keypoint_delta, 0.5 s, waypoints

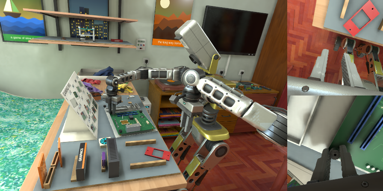R -167 506 961, 0 100 0, 89 0 -46, 19. L 198 352 583, 0 100 0, -29 0 96, 26. Base. Camera 558, 3 36 93, 100 -8 0

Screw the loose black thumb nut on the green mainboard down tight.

R499500501537500501464500496 L500500500501500495498501504 B500500500
